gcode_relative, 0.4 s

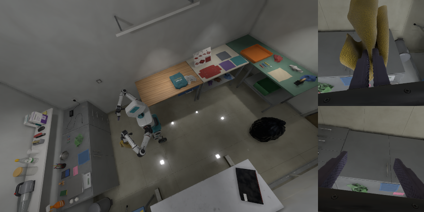R 452 -197 383, 50 0 -86, 0 100 0, 100. L 410 243 432, 46 8 -88, -18 98 0, 8. Base. Camera -169 716 1852, -3 -48 -87, -92 35 -16

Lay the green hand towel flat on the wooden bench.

T2 G91 G1 X0.0 Y0.0 Z0.0 A0.0 B0.0 C0.0 S5.2
M100 (base) 130.3 0.0 0.0
